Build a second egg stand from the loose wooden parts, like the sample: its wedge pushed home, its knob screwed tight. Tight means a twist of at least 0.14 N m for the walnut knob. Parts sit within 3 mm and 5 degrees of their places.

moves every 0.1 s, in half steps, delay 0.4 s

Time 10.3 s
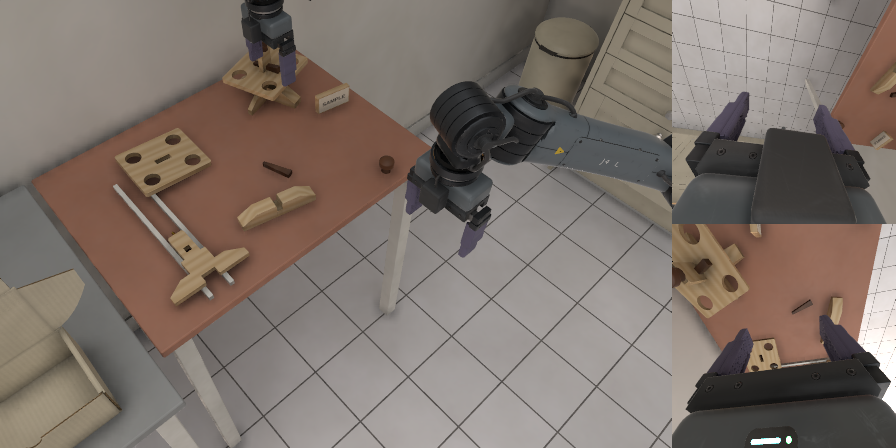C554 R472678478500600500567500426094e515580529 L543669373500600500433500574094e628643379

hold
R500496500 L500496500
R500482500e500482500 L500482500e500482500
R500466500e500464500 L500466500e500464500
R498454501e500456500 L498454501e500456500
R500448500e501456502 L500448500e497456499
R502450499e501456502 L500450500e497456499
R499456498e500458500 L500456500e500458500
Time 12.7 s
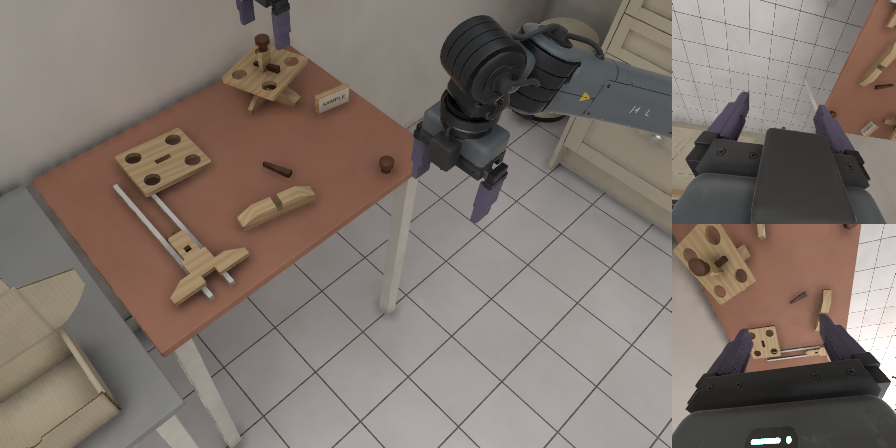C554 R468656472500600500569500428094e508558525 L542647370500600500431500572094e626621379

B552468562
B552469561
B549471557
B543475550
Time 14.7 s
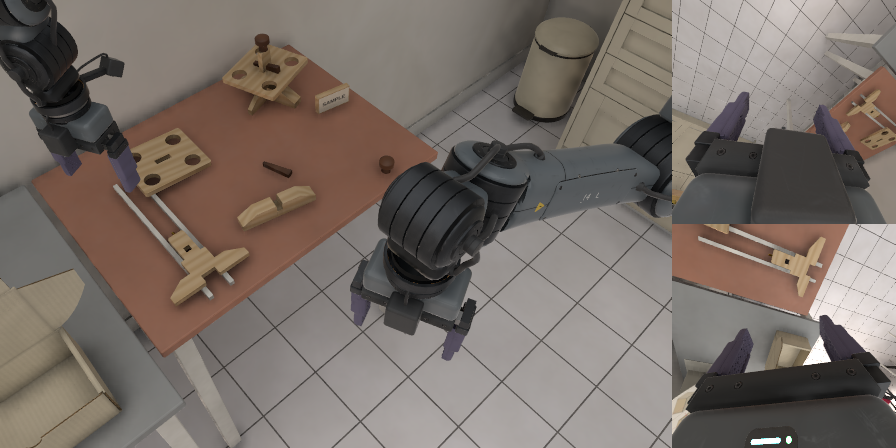C554 R417661390504600495596494473089e435558455 L524646321500600500408500540094e599621361

R509590537472454492500
R509590537471456494500
R509590535470458497500
R509592535468458497500
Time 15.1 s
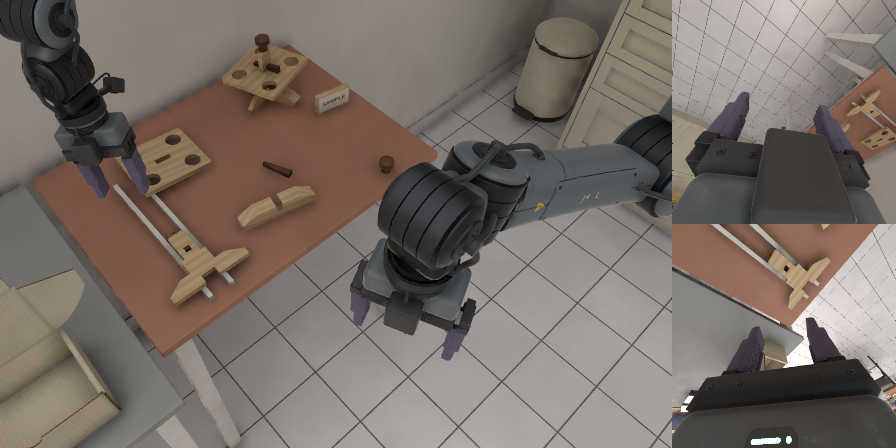C554 R419679398517597482598484509060e436561458 L524646321500600500408500540094e599621361

R509592535468460499500
R509588531469464501500
R510580524473470502500
R510562518480478502500
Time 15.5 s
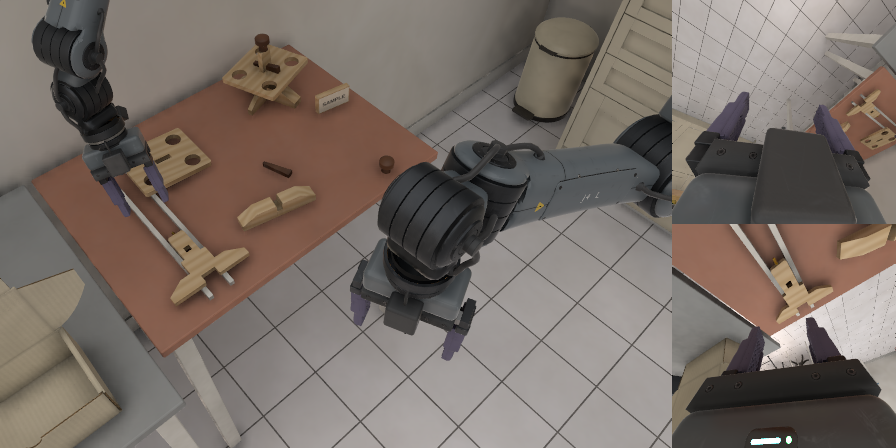C554 R421699405529590468589487544060e438573454 L524646321500600500408500540094e599621361

R507542510486486502500
R502520506
R500506500
R497500499500500500500
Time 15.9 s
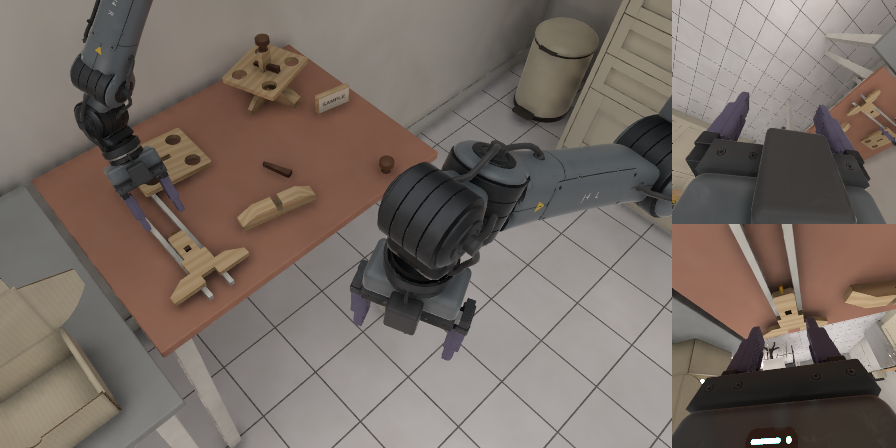C554 R423716411538583459576498565060e446593448 L525646321500600500408500540094e599621361

hold
hold
hold
hold
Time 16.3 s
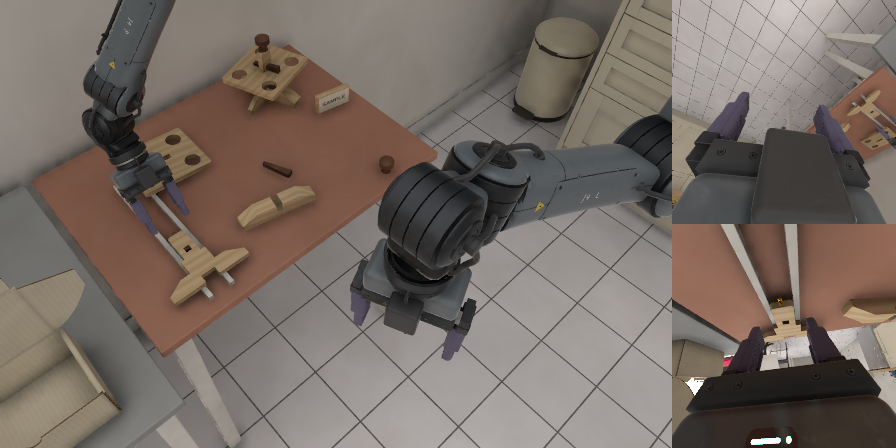C554 R423719412539582457574500567060e449597446 L524646321500600500408500540094e599621361

R510516491
R518534484
R523540480
R516536483
R510530486
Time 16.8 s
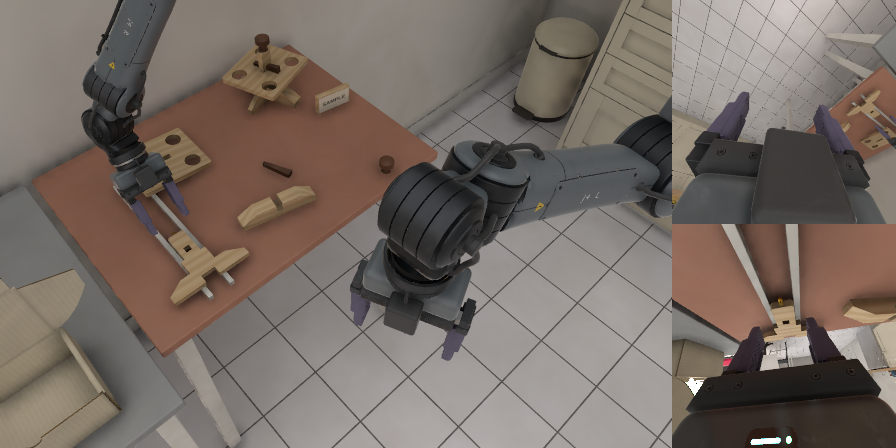C554 R423719412539582457574500567060e450598445 L524646321500600500408500540094e599621361

R511522488e556550464
R508510493e533526484
R500502500e511508495
Re502500499
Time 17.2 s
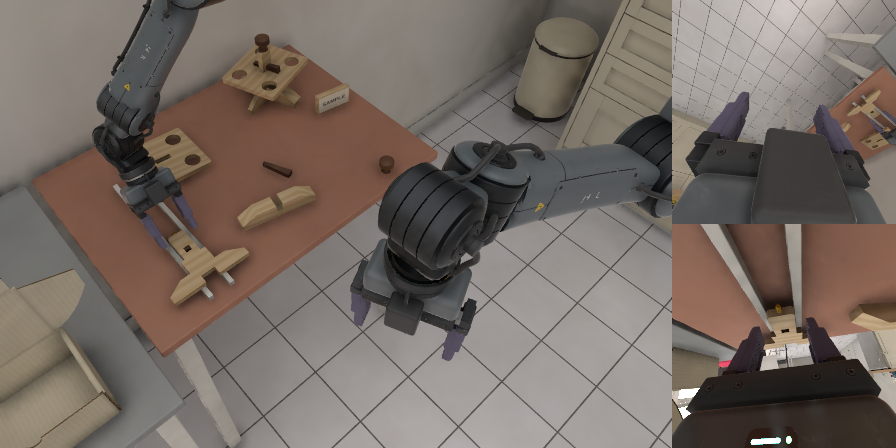C554 R427727408539582457574500567060e461611436 L524646321500600500408500540094e599621361

R500500500500500500460
R500500500502500499460
R500500500500500500460
R499500498500500500460
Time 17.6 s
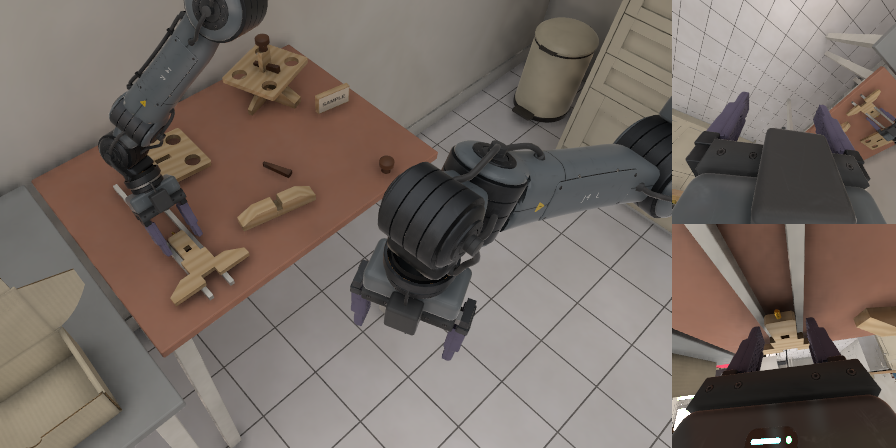C554 R429729406539582457574500567060e465614434 L524646321500600500408500540094e599621361

R500500500500500500460
R500500500500500500490
R501500502500500500490
R500500500500500500490
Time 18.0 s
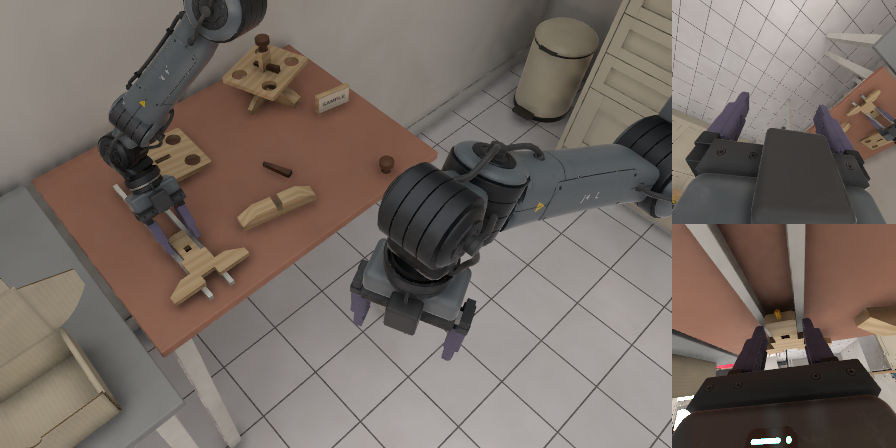C554 R429729406539582458574500567037e465614434 L524646321500600500408500540094e599621361

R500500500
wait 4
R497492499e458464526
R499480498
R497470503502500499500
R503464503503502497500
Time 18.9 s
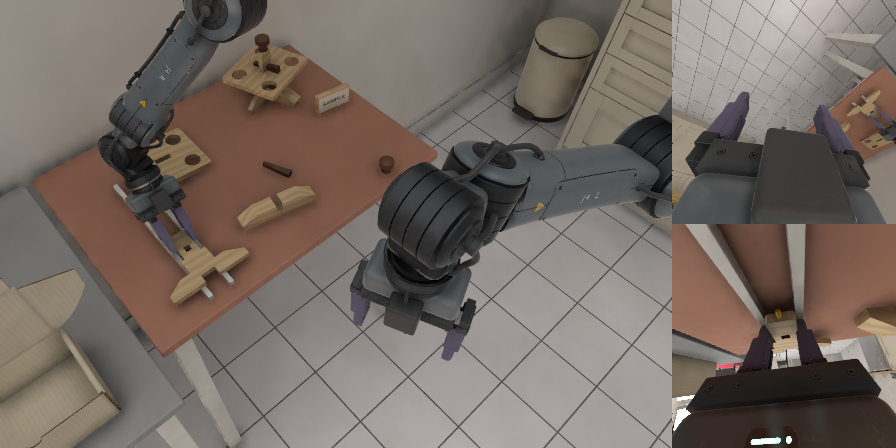C554 R429729406539582458574500567035e465614434 L524646321500600500408500540094e599621361

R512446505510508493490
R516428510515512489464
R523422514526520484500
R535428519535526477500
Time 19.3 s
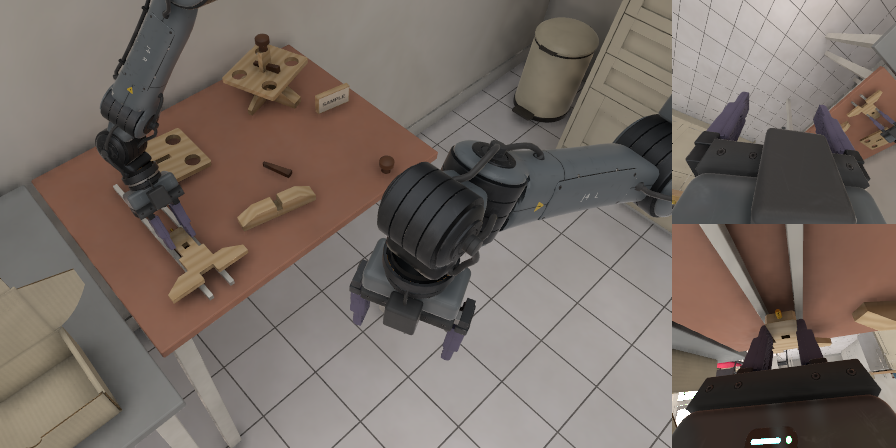C554 R428725406539582458574499567036e451600443 L524646321500600500408500540094e599621361

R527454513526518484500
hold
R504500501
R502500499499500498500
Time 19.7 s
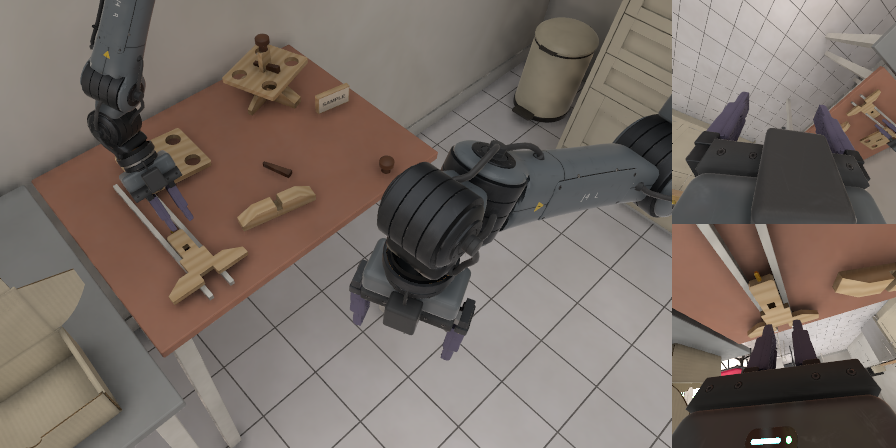C554 R433710409542584466581482556026e440580451 L524646321500600500408500540094e599621361

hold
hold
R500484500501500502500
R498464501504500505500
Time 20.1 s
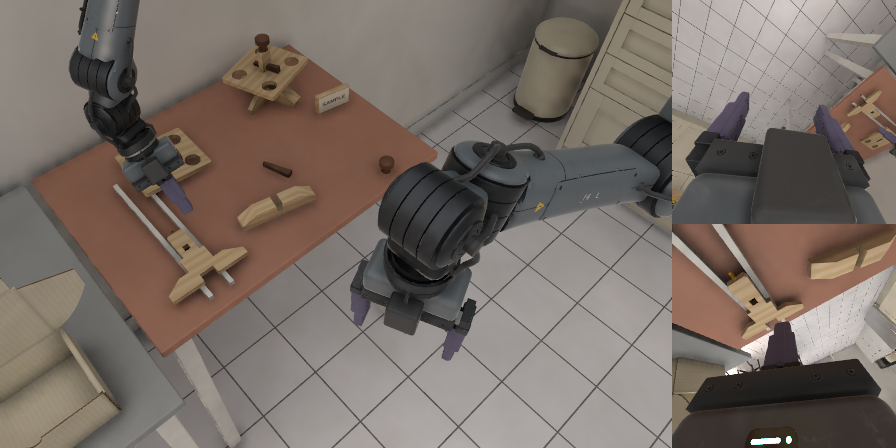C554 R435706410544585471583474550000e439578452 L524646321500600500408500540094e599621361

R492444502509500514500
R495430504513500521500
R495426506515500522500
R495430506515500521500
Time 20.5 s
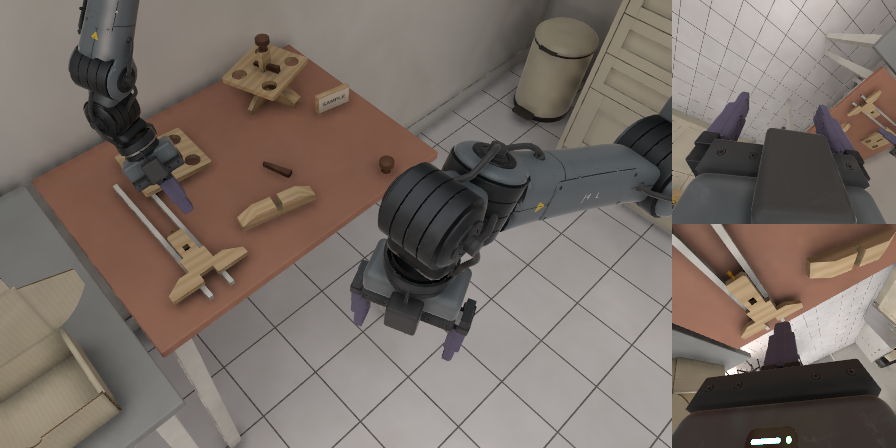C554 R436703410544585471583474549000e438574454 L525646321500600500408500540094e599621361

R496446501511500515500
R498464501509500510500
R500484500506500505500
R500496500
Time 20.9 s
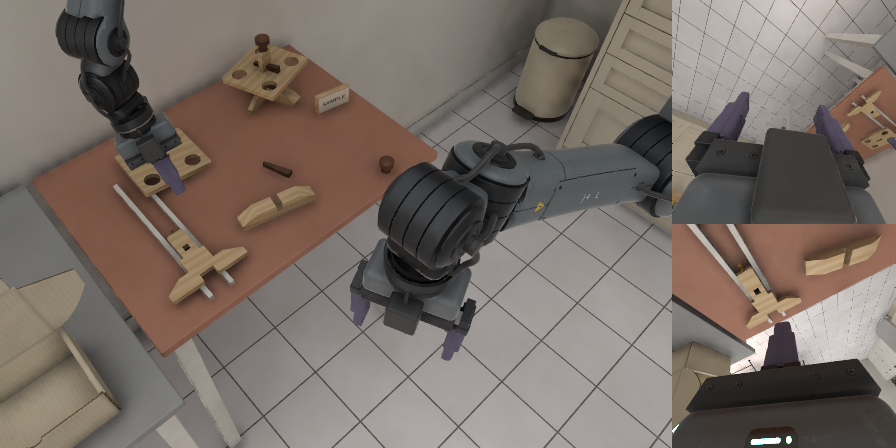C554 R434688411530593480587483547000e437559463 L524646321500600500408500540094e599621361

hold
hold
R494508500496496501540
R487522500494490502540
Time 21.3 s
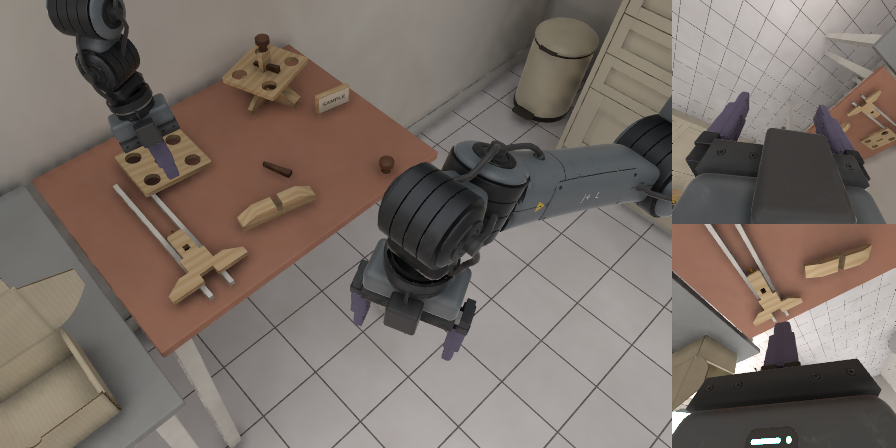C554 R434681411523596485588486546000e437556465 L524646321500600500408500540094e599621361

R483548499492488502540
R480574498489484504540
R479594498487482504540
R477602499487482504535
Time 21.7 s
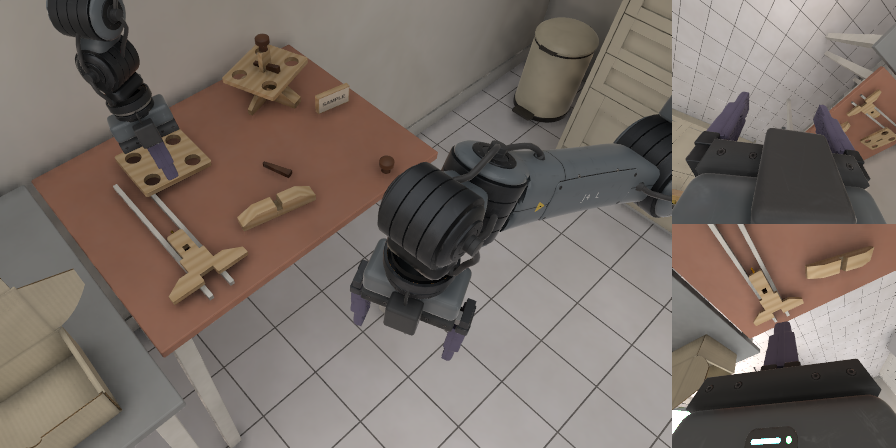C554 R432684411523596484586488550000e437557464 L524646321500600500408500540094e599621361

R480596498489484504500
R484584496491488505500
R491564497493492504500
R495542497497496503500
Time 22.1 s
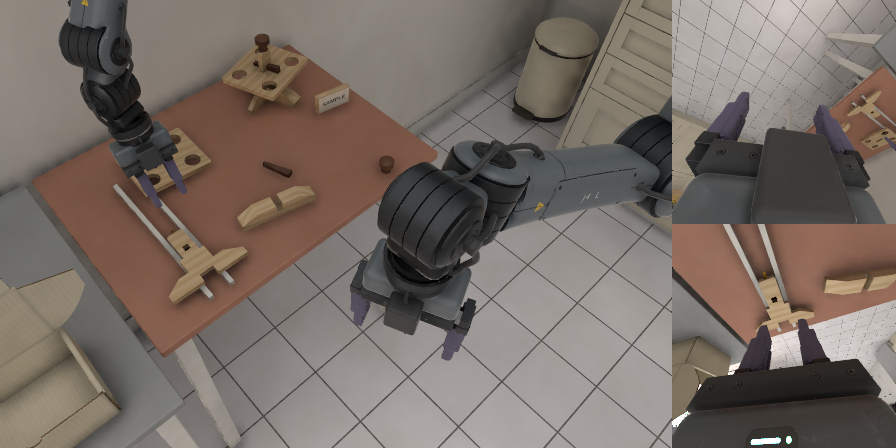C554 R428703411524595478579494561054e437571456 L524646321500600500408500540094e599621361

R496520499499498503500
hold
hold
hold
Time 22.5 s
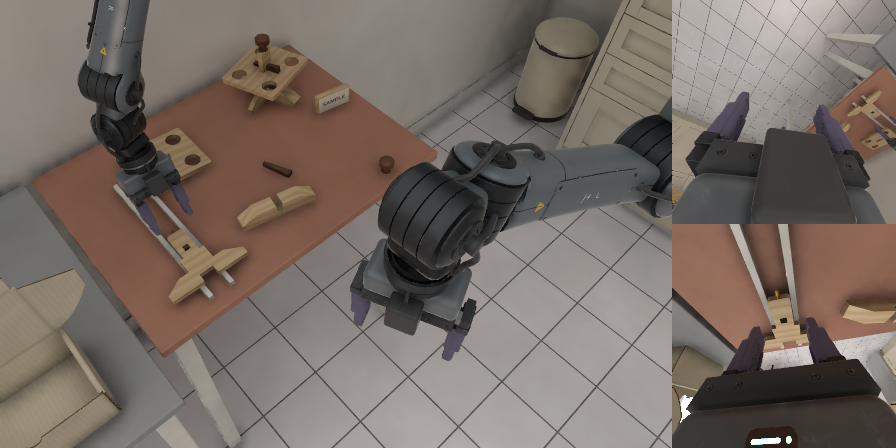C554 R425718410523594475575499567060e441584448 L524646321500600500408500540094e599621361

hold
R505518494
R507538489
R513544488
R509538489501500502500
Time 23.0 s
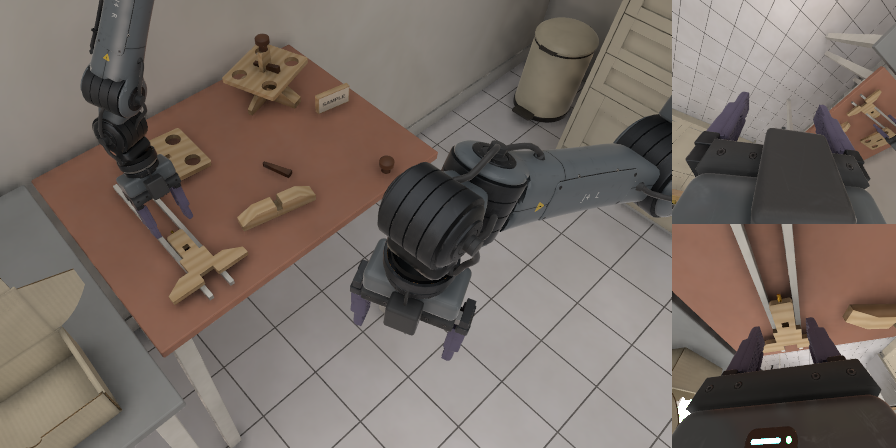C554 R425718410523594475574500567060e442585448 L524646321500600500408500540094e599621361

R506532492
R506524494
R503512497
hold
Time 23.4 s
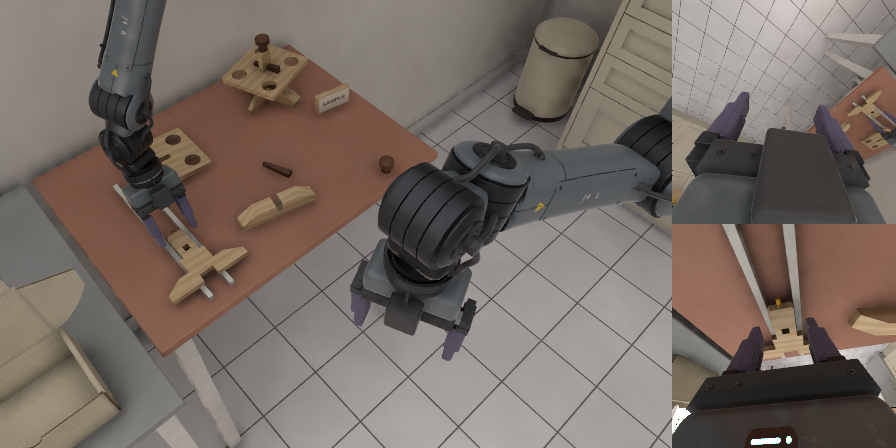C554 R427726408523594475574500567060e446593443 L525646321500600500408500540094e599621361

R498500501
R500500500500500500460
R500500500500500500460
R500500500500500500460
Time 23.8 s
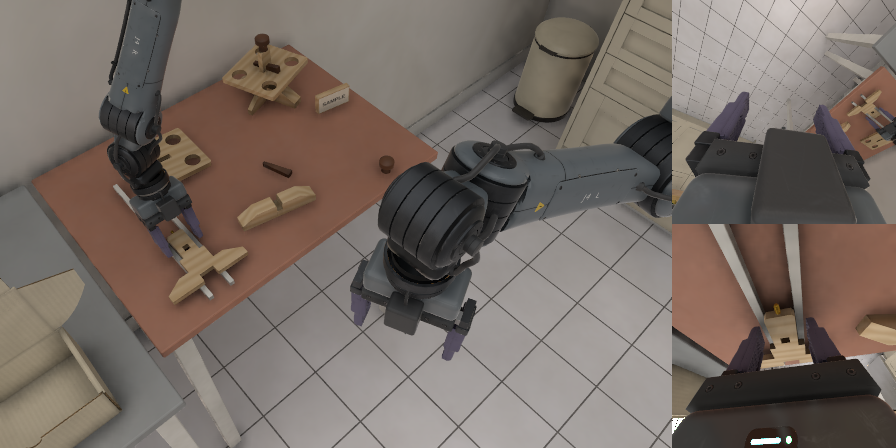C554 R428730407523594475574500567060e448596441 L524646321500600500408500540094e599621361

hold
R500500500500500500460
R500500500500500500460
R500500500500500500490
R500500500500500500490
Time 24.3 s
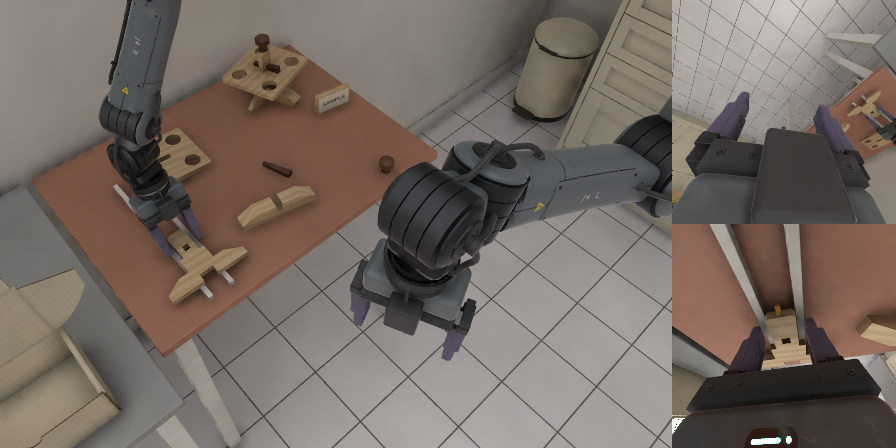C554 R428730407523594475574500567043e448597441 L524646321500600500408500540094e599621361

R500500500500500500490
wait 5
R500476500e480468510
R500446500
R494408502
R498382501
R500366500
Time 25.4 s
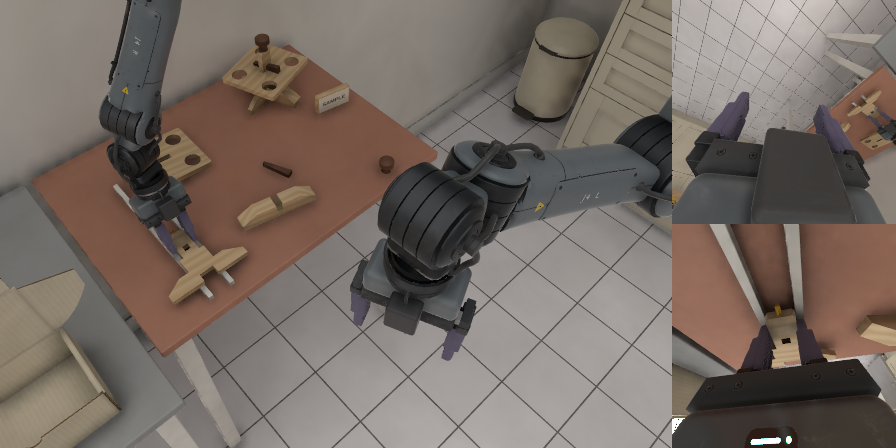C554 R428729407523594475574500567035e446594442 L525646321500600500408500540094e599621361

R502362499
R502358499
R501360497
R499366498
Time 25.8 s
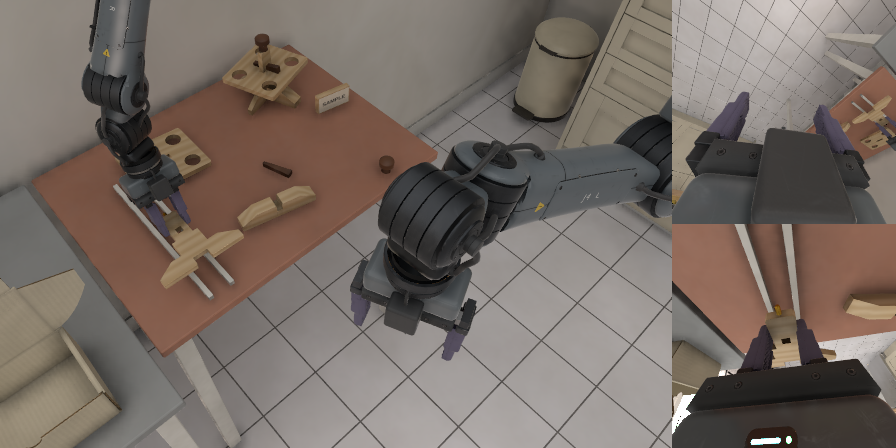C554 R428708407522594475575501567035e437572454 L524646321500600500408500540094e599621361

R499378498
R499406498
R502438499
R501470497
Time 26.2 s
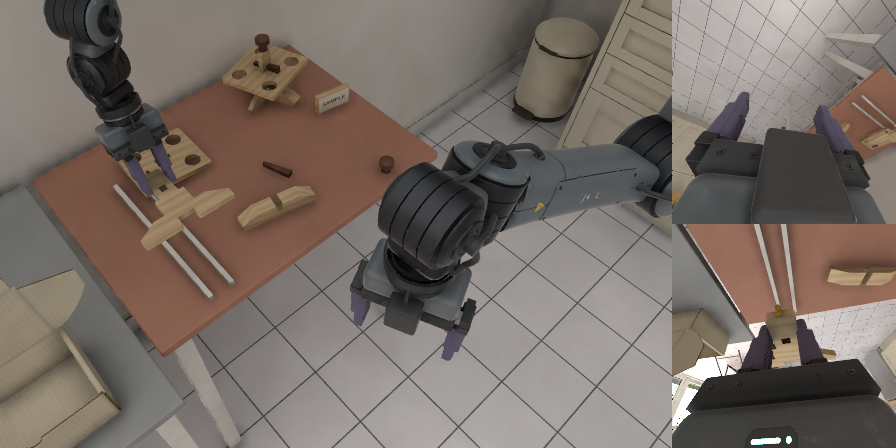C554 R428677407522594475574501567035e438551469 L524646321500600500408500540094e599621361

R499490498
hold
hold
B500500501
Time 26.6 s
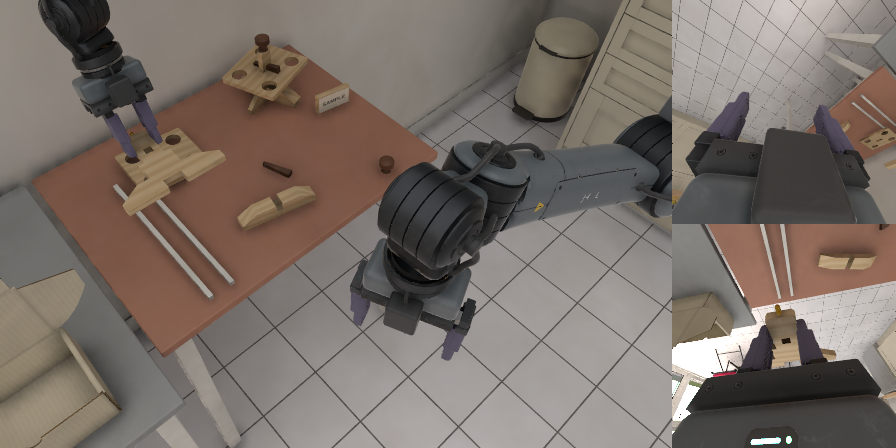C554 R428659407522594475574500567035e440544475 L524646321500600500408500540094e599621361

B500500509
B500500523
B500500539
B500500552
B500500561
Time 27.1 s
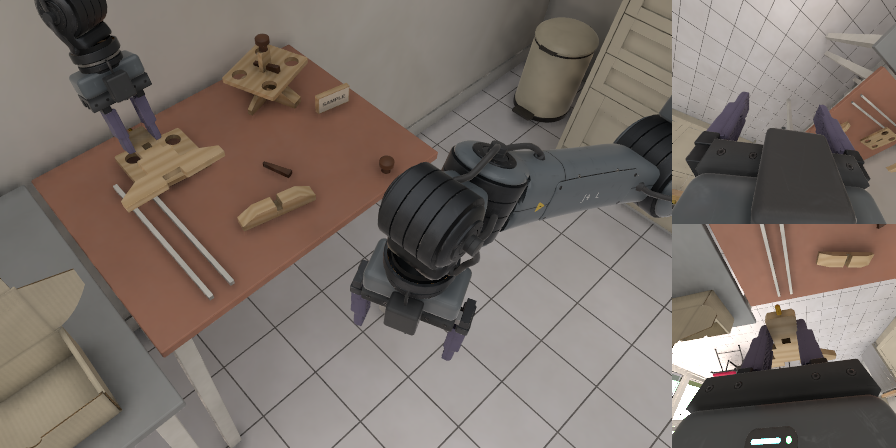C554 R428659407523594475574500567035e440544473 L525646321500600500408500539094e599621362

B500500567
B500500568
B500500564
B500500557
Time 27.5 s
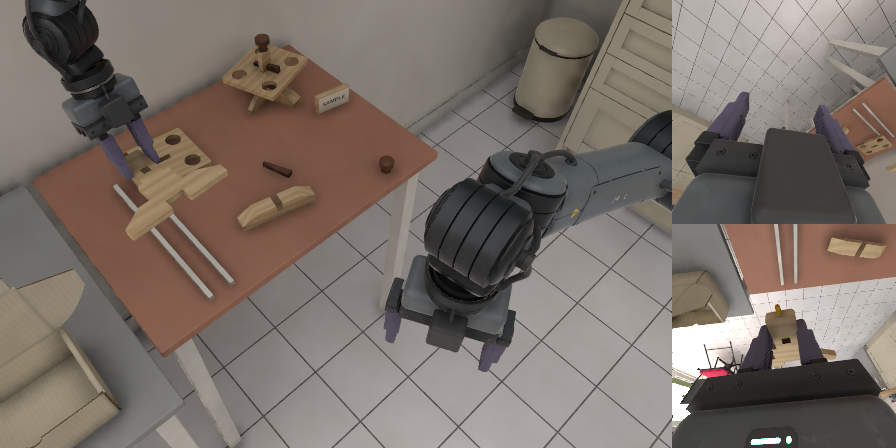C554 R431659387526594478565500576035e434544452 L539646315500600500404500527094e608621365

B500500546
B500500531
B500500515
hold
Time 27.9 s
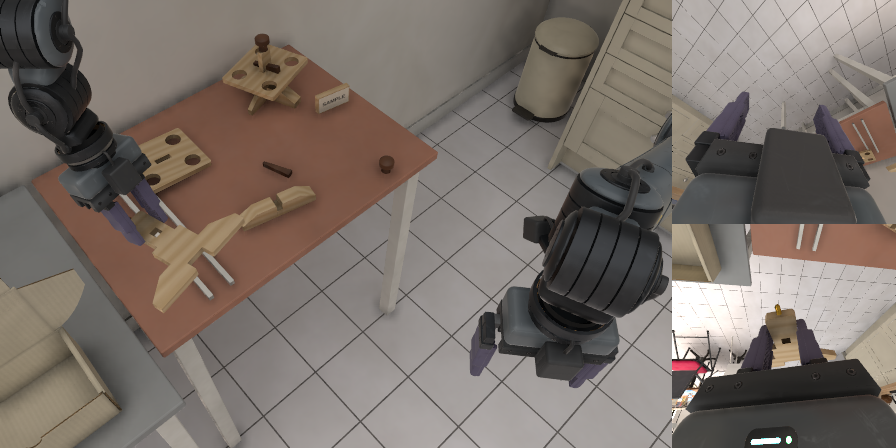C554 R442659359529594484548500588035e431544424 L561646309500600500400500507094e619621373

hold
hold
hold
R504498511505508496500
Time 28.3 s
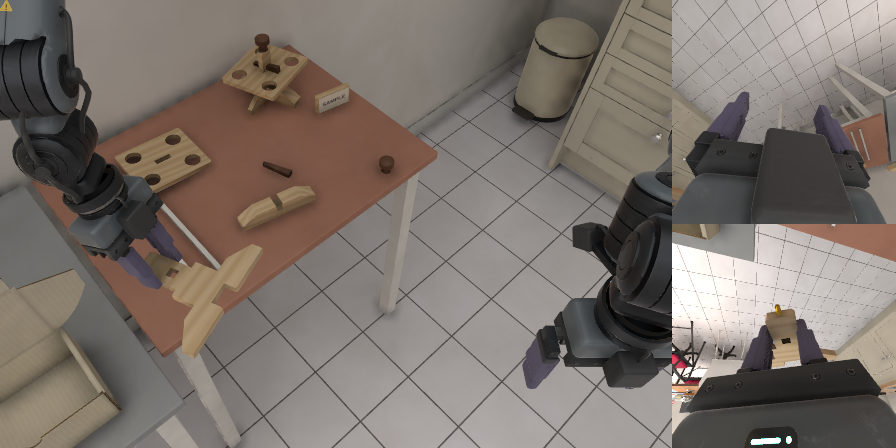C554 R448659348531594486541500591035e431544415 L571646308500600500400500499094e622621375

R508498527514518490500
R514508546522528485500
R520518559530536482500
R524526570538542480500
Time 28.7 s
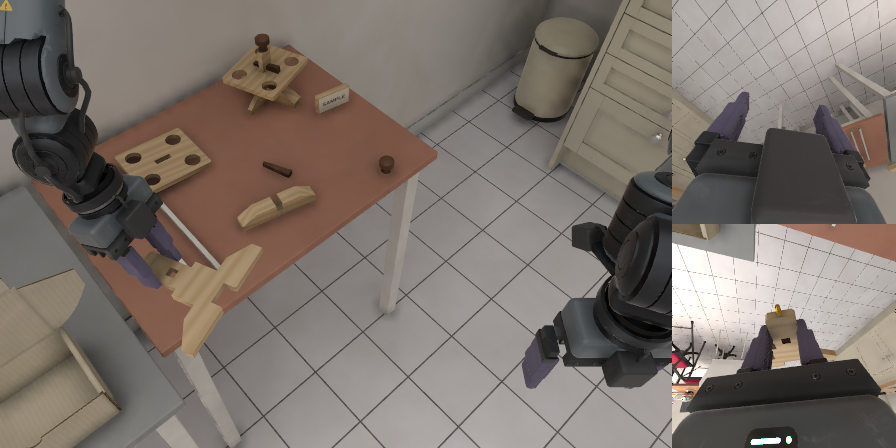C554 R447659348531594486542500591035e431544415 L570646308500600500400500499094e622621375

R525528574542544479500
R523530575542544481500
R523532575545544484500
R525534574548542485500
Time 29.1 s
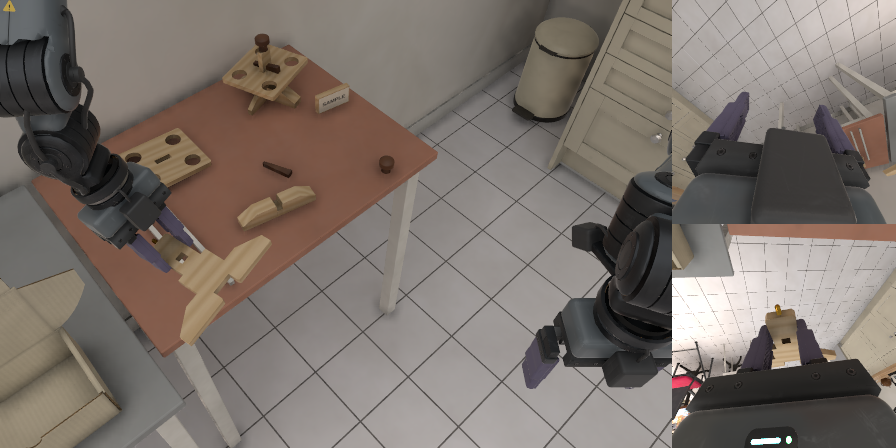C554 R451661359539592496561477576035e431544415 L570646308500600500400500499094e622621375

R524534572546542488500
R522534573550540491500
R522534573550538493500
R524534572552536492500
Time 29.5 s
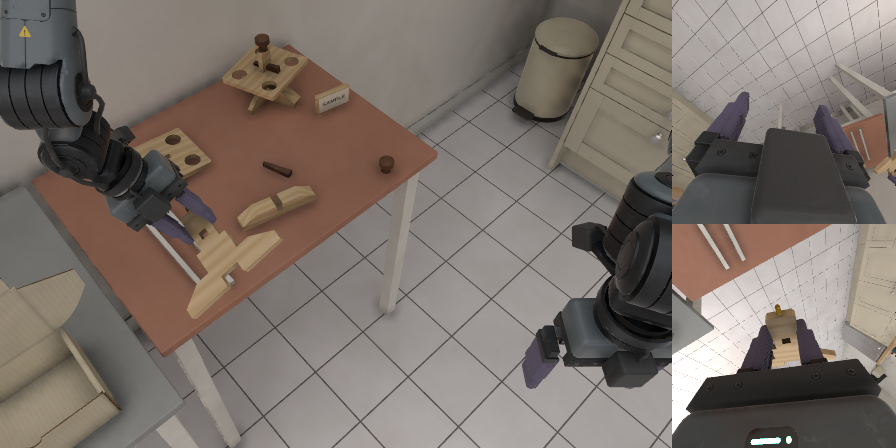C554 R456668376553584510576448539035e431548412 L570646308500600500400500499094e622621375

R523536575553534494500
R522536573553532496500
R522534573554530498500
R522536573556530499500
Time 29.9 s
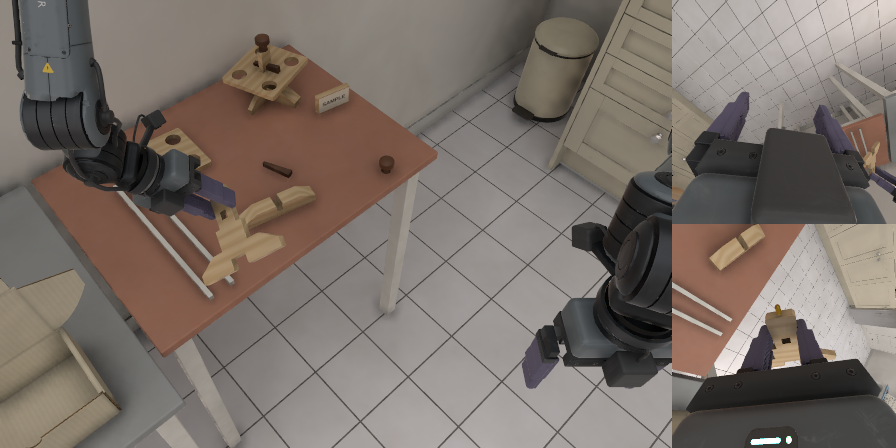C554 R461676392563574523577437493035e432556408 L570646308500600500400500499094e622621375

R522536571557528501500
R522536571557524503500
R520538571557522503500e536582474
R520538565556518504500
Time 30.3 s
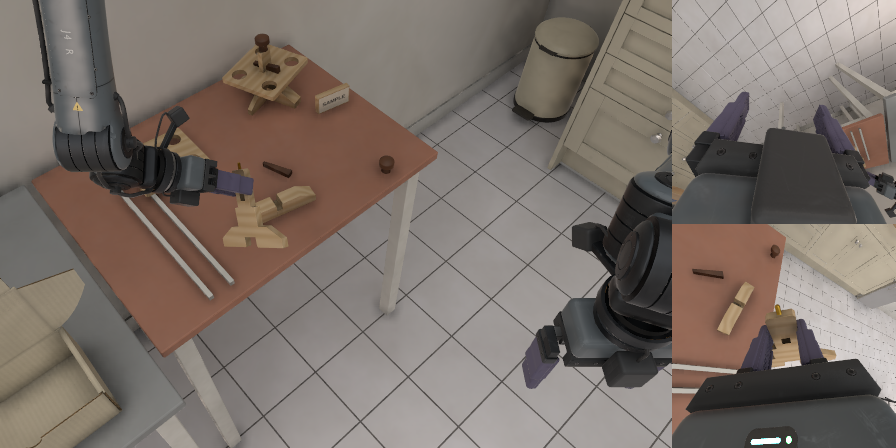C554 R466684408572560534568447450035e435569403 L570646308500600500400500499094e622621375

R517534555549514504500
R514528544537510503500
R507522529522506504500
R502512512511502501500
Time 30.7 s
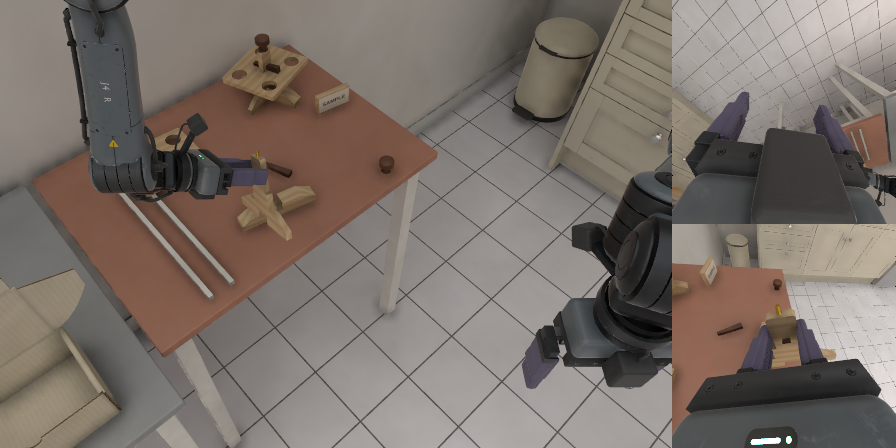C554 R471692424579544544556478420035e443587398 L570646308500600500400500499094e622621375

hold
R500500500500500500500
R500498500
hold
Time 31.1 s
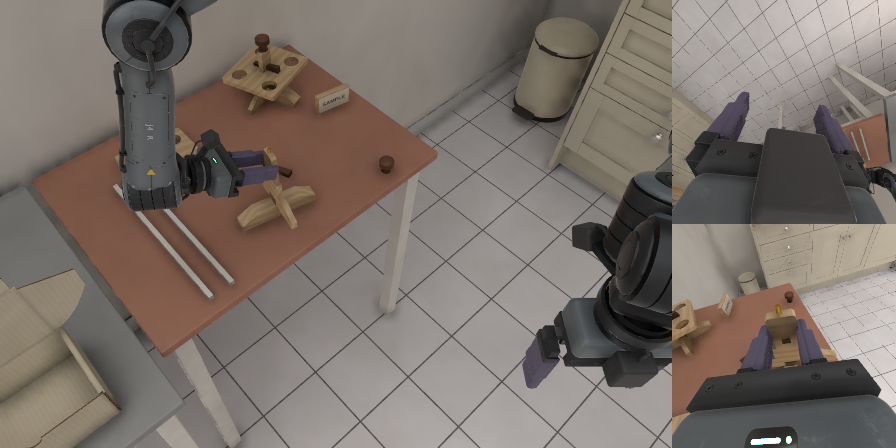C554 R473698432581535548551500414035e451598397 L570646308500600500400500499094e622621375

hold
hold
R498504501500502500500
R498508501
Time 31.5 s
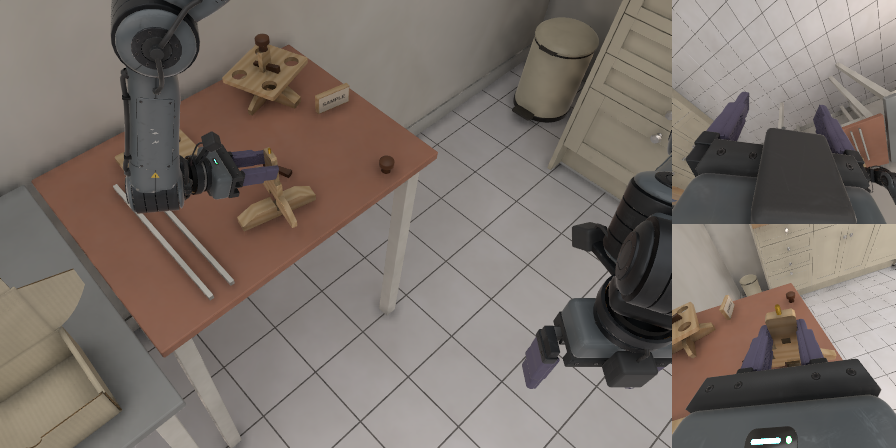C554 R473698432581534548551500414035e451598397 L570646308500600500400500499094e622621375

R501510502
R501510502
R500510500
R500510500
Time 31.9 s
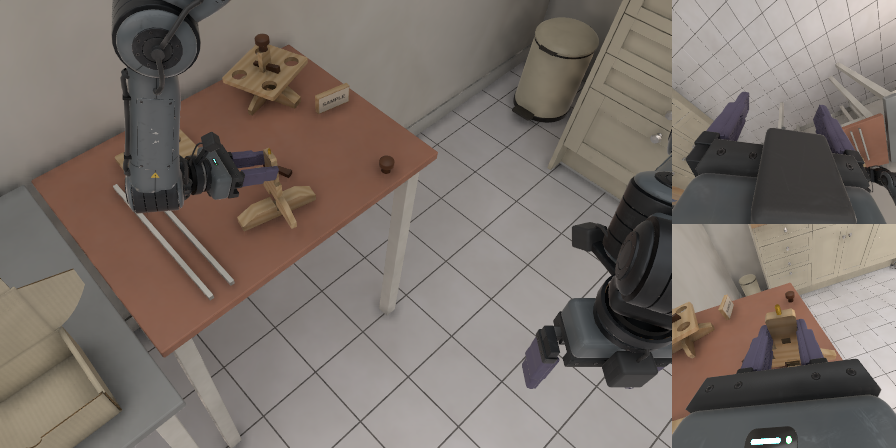C554 R473699432581534547550500413035e452599397 L570646308500600500400500499094e622621375

R500512500
R501512502
R500510500
R500510500
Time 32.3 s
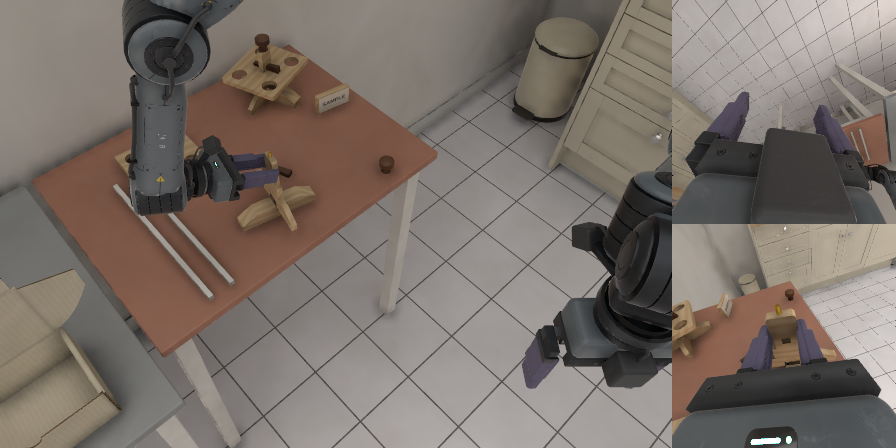C554 R473701432581534547550500413035e454602397 L570646308500600500400500499094e622621375

R500512500
R500512500
R500510500
R500510500
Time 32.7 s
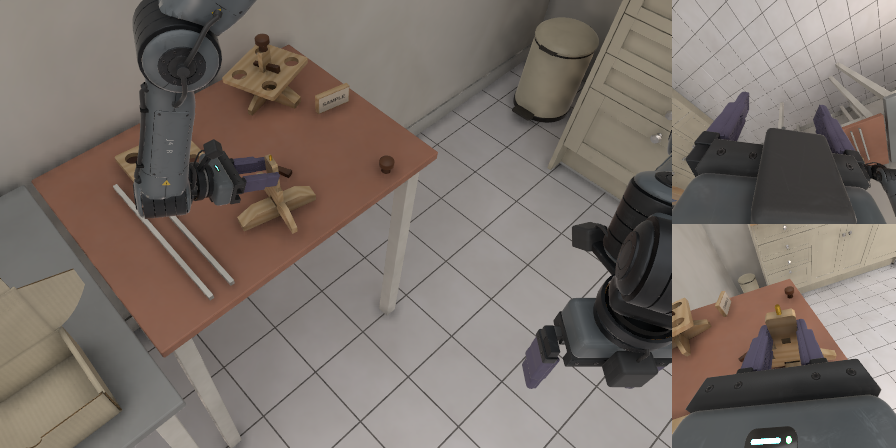C554 R473704432581534547550500413035e456605397 L570646308500600500400500499094e622621375

R500510500
R500510500
R500510500
R498510501
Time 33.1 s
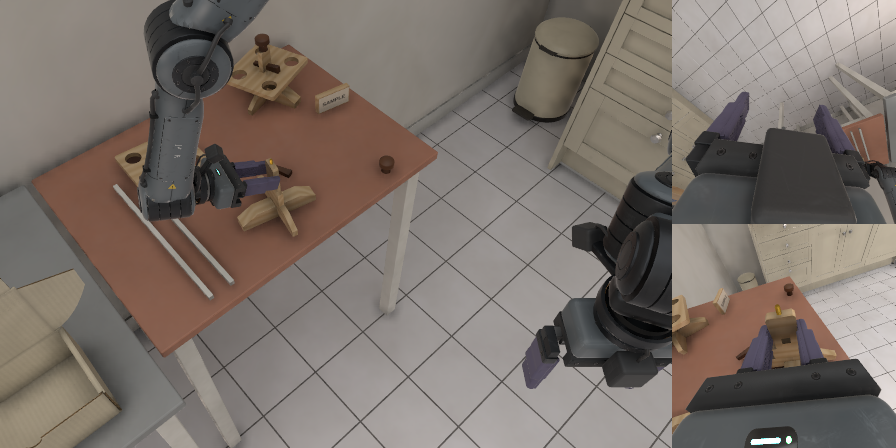C554 R473706432581534547550500413035e459608397 L570646308500600500400500499094e622621375

hold
R500502500
R500502500500500500500
hold
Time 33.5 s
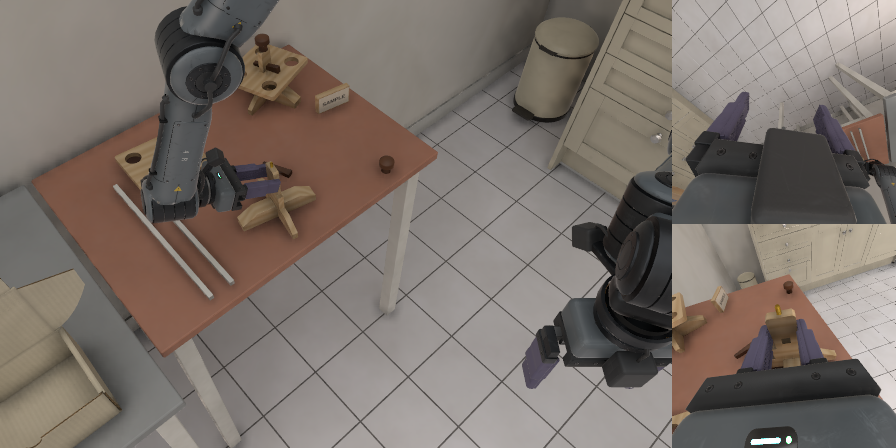C554 R473708432581534547550500413035e462611398 L570646308500600500400500499094e622621375

hold
R502502493500510500500
R504502486500520500500
R505502482501526502500
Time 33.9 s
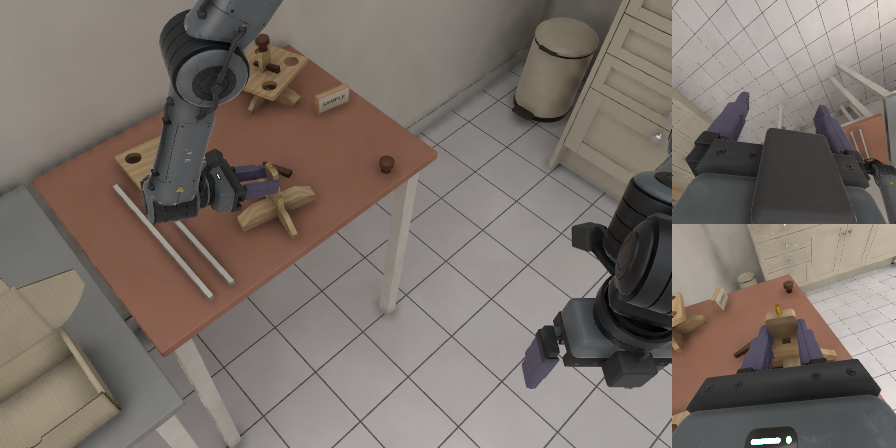C554 R473708432582534547550500413035e463611398 L570646308500600500400500499094e622621375

R504502478501530502500
R501502477501530502500
R502502479501530502500
R501502477501530502500
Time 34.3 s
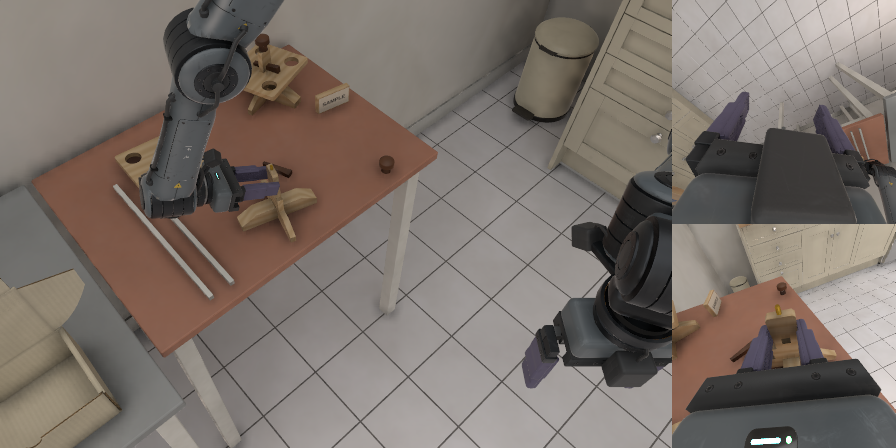C554 R474708430587533537539500408035e463612401 L570646308500600500400500499094e622621375

R500502479501530502500
R500502479501530502500
R500502479501530502500
R500502479501526502500
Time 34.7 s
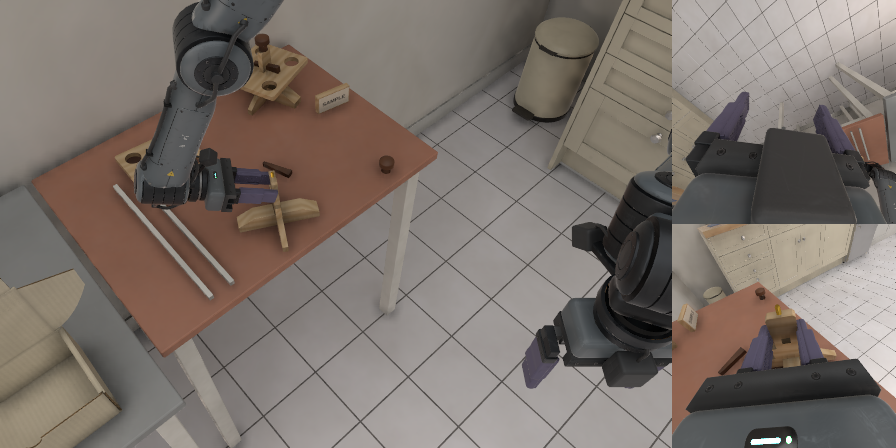C554 R474708425593533517518500402035e464614407 L570646308500600500400500499094e622621375

R499502482501522502500
R498502488501514502500
hold
hold
